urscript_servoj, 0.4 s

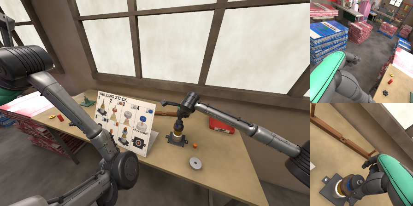R joints 73 28 -73 92 39 -79 63, 580 -53 159, 0 0 -100, 100 -4 0, 54, tips 15 0 124, 15 94 125, 6 43 74, -9 41 66, -21 39 60. L joints 50 -17 20 136 97 93 -116, 345 476 425, 60 52 -60, 65 -76 0, 96, tips 15 12 123, 21 -106 124, 4 -106 125, -13 -107 122, -28 -104 102. Torso joints 291. Base. Camera 125 14 567, 83 14 -54, 15 -99 -1
servoj([1.2794, 0.4919, -1.2751, 1.6114, 0.6726, -1.3875, 1.1063]) # right
rq_move(112) # right
set_thumb([0.015, 0.000, 0.124]) # right
set_index([0.015, 0.094, 0.125]) # right
set_middle([0.006, 0.043, 0.074]) # right
set_ring([-0.009, 0.041, 0.066]) # right
set_little([-0.021, 0.039, 0.060]) # right
servoj([0.8781, -0.2960, 0.3448, 2.3698, 1.6988, 1.6222, -2.0240]) # left
rq_move(0) # left
set_thumb([0.015, 0.012, 0.123]) # left
set_index([0.021, -0.106, 0.124]) # left
set_middle([0.004, -0.106, 0.125]) # left
set_ring([-0.013, -0.107, 0.122]) # left
set_little([-0.028, -0.104, 0.102]) # left
set_torso([0.291])
set_base([0.000, 0.000, 0.0000])

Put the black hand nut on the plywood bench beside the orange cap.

servoj([1.2772, 0.4976, -1.2737, 1.6347, 0.6719, -1.4022, 1.1153]) # right
rq_move(152) # right
set_thumb([0.015, 0.009, 0.125]) # right
set_index([0.015, 0.076, 0.125]) # right
set_middle([0.006, 0.044, 0.074]) # right
set_little([-0.021, 0.039, 0.059]) # right
set_base([0.000, 0.000, 0.0003])
